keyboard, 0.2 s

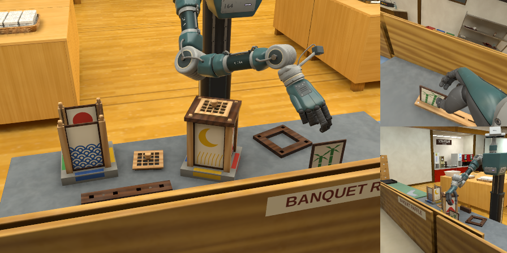R 368 571 967, 39 92 1, 22 -8 -97, 28, tips 15 25 124, 24 68 125, 7 69 125, -10 40 66, -22 39 60. Base. Camera 800, 0 51 86, 100 0 0

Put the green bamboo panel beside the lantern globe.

> d27 f13 s7 l2 x1
